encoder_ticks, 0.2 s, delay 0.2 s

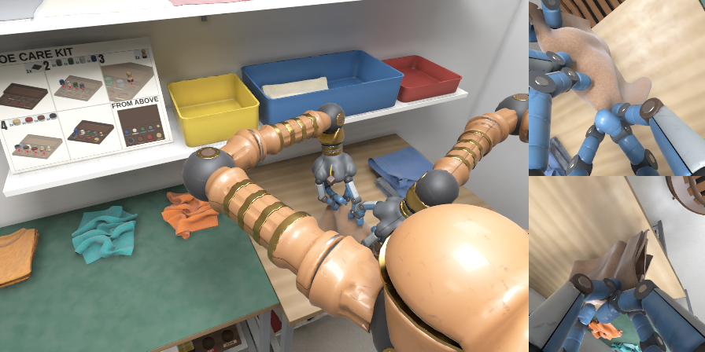R joints 29 85 -102 145 58 -92 13, 444 -11 182, 34 8 -94, -24 97 0, 6, tips 0 -5 175, -20 0 142, -2 21 178, -62 0 179. L joints 28 87 -95 98 103 -87 -8, 600 25 182, -28 -7 -96, -23 97 0, 4, tips 0 4 174, 62 0 179, 2 -20 179, 20 0 142. Torso joints 344. Base. Camera -34 492 920, 73 -26 -64, -34 -94 1
2376,3020,893,3692,2706,1001,2193,6,0,-5,175,-20,0,142,-2,21,178,-62,0,179,2368,3034,965,3158,3216,1054,1957,4,0,4,174,62,0,179,2,-20,179,20,0,142,344,0,0,2048

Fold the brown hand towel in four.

2458,3048,877,3712,2707,1100,2003,0,0,8,166,-20,0,142,0,6,171,-70,0,179,2426,3040,954,3224,3217,1107,2112,1,0,-9,165,70,0,179,0,-5,171,20,0,142,344,0,0,2048
